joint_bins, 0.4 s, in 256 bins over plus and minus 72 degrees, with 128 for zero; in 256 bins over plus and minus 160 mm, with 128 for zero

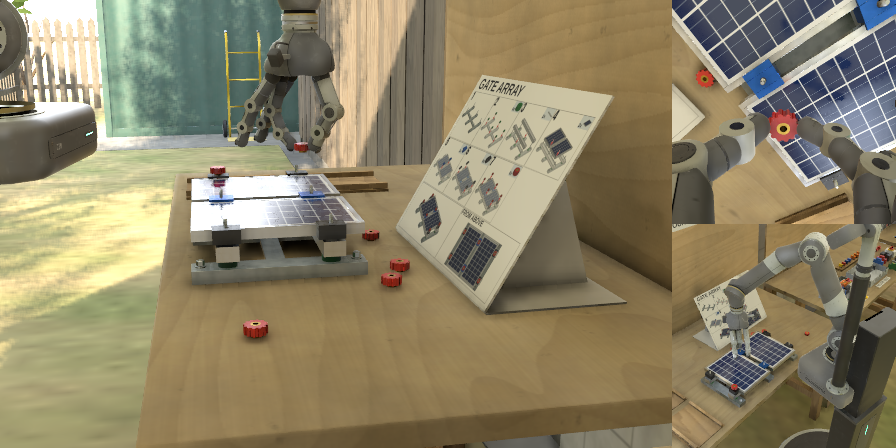R joints -24 21 8 113 -18 54 -135, 478 242 164, 0 0 -100, -91 42 0, 22, tips 0 -24 175, 30 101 173, 0 21 177, -30 101 173. Torso joints 803. Base. Camera 555 -1069 348, -2 97 -25, 100 1 -1

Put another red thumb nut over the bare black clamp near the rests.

119 145 144 110 112 134 83 13 128 128 128 128 128 128 128 128 128 128 128 128 128 128 128 128
